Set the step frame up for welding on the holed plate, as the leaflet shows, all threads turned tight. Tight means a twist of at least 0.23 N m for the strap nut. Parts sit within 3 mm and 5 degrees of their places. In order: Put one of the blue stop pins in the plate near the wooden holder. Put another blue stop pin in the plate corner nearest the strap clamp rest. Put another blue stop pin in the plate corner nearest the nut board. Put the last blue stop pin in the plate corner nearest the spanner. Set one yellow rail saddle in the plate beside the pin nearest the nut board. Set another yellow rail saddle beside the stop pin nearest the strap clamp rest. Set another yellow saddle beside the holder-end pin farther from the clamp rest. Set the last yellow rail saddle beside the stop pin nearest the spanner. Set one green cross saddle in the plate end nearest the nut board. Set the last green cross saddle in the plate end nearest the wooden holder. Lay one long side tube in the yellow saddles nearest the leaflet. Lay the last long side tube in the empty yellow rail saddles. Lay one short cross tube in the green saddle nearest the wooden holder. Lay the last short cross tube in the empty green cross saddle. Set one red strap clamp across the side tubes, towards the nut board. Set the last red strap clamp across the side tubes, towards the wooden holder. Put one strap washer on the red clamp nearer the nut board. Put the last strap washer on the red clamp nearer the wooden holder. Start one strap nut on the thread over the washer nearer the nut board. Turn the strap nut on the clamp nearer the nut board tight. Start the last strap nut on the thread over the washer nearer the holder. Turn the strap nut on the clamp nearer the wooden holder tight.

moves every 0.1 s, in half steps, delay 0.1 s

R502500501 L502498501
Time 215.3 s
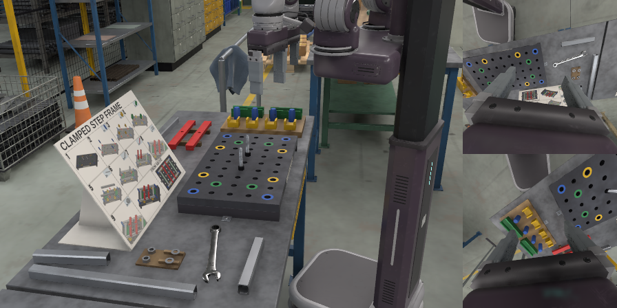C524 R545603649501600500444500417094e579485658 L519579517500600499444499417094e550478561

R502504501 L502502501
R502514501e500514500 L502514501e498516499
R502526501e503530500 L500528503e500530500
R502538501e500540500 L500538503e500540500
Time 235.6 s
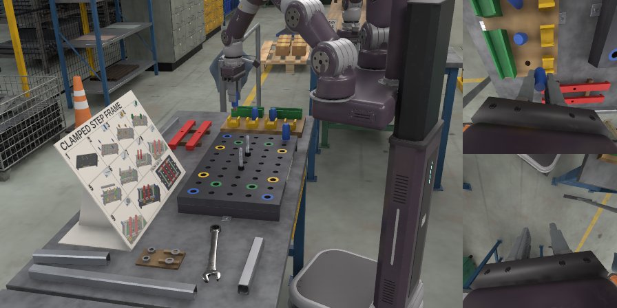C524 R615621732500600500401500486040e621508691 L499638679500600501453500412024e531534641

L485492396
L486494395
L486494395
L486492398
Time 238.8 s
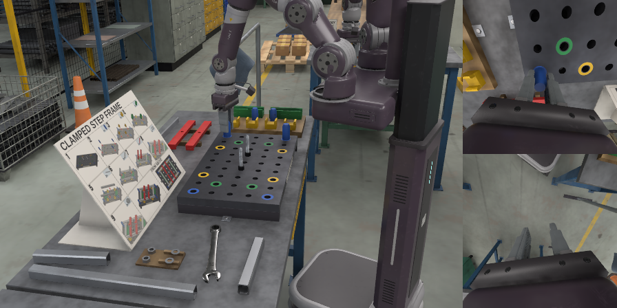C524 R615621732500600500401500486040e621508691 L491649633499600500453499412024e519530619

L501498498500500500516
hold
hold
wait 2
L501494498
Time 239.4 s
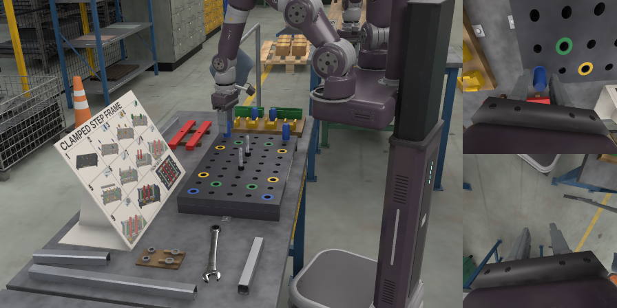C524 R615621732500600500401500486040e621508691 L491649633499600500453499412040e519530619

L501484498
L501468498
L503452500
L505440506
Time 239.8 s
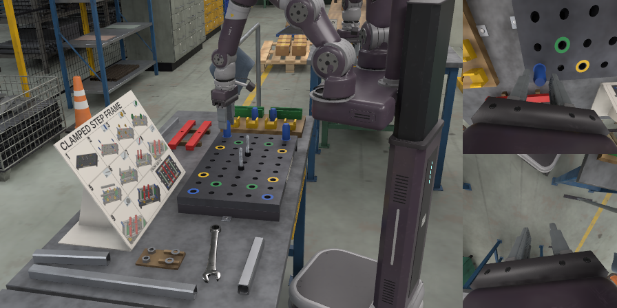C524 R614621732500600500401500486040e621508691 L491644633499600500453499412040e521528618

L509438514501500498500
L523464542
L537494575
L543512589
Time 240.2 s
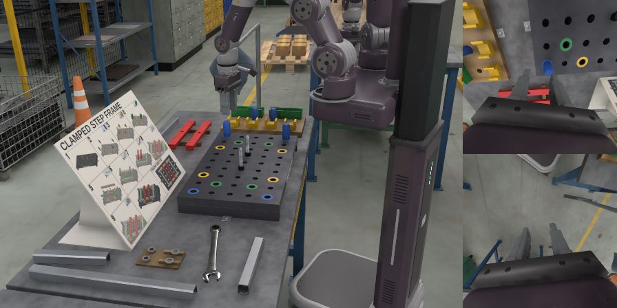C524 R615621732500600500401500486040e621508691 L495635640499600500453500412040e528521617

L546516592
L546516592
L546516592
L545516591
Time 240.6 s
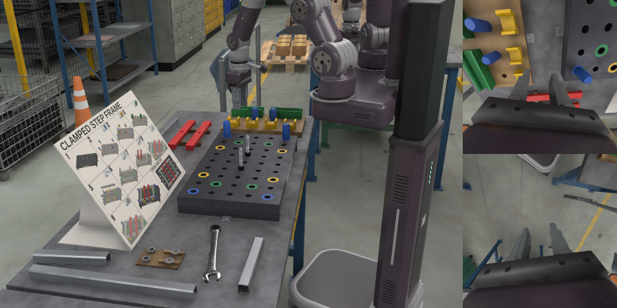C524 R615621732500600500401500486040e620508691 L505638661499600499453499412040e533525629

L545518591501500498500
L540516580
L536512566
L526508549
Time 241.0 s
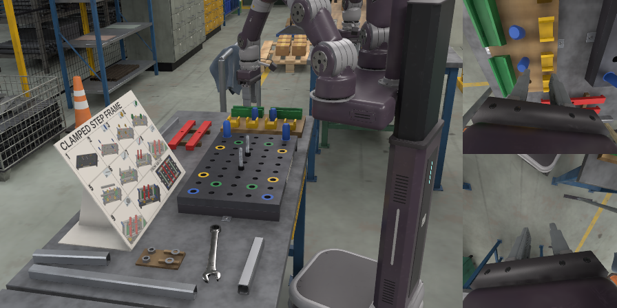C524 R615621733500600500401500486040e621508691 L514641679500600499453499412040e538531641

L518506533
L510504517
L505502506
L503500502
